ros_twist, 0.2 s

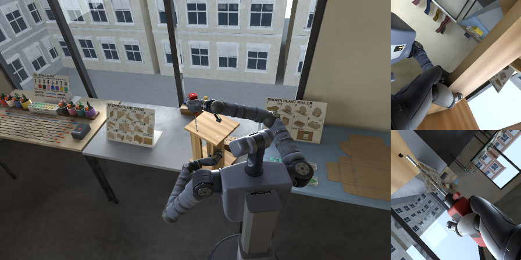R 566 246 1341, 98 19 -10, -21 94 -28, 0, tips 24 33 125, 21 47 113, 5 33 94, -8 32 94, -26 43 104. L 458 113 1002, 76 -60 25, 62 78 1, 11, tips 16 -32 124, 22 -58 125, 3 -59 125, -12 -58 121, -27 -56 109. Base. Camera -663 232 2225, 74 1 -67, -6 -100 -8

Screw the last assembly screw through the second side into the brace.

right_twist: {linear: {x: 0.020, y: -0.012, z: -0.015}, angular: {x: 0.00, y: 0.00, z: 0.00}}
right_gripper: {position: 0.000}
right_thumb: {thumb_x: 0.000, thumb_y: 0.000, thumb_z: 0.000}
right_index: {index_x: 0.000, index_y: 0.000, index_z: 0.000}
right_middle: {middle_x: 0.000, middle_y: 0.000, middle_z: 0.000}
right_ring: {ring_x: 0.000, ring_y: 0.000, ring_z: 0.000}
right_little: {little_x: 0.000, little_y: 0.000, little_z: 0.000}
left_twist: {linear: {x: 0.000, y: 0.000, z: 0.000}, angular: {x: 0.00, y: 0.00, z: 0.00}}
left_gripper: {position: 0.000}
left_thumb: {thumb_x: 0.000, thumb_y: 0.000, thumb_z: 0.000}
left_index: {index_x: 0.000, index_y: 0.000, index_z: 0.000}
left_middle: {middle_x: 0.000, middle_y: 0.000, middle_z: 0.000}
left_ring: {ring_x: 0.000, ring_y: 0.000, ring_z: 0.000}
left_little: {little_x: 0.000, little_y: 0.000, little_z: 0.000}
cmd_vel: {linear: {x: 0.000, y: 0.000}, angular: {z: 0.00}}
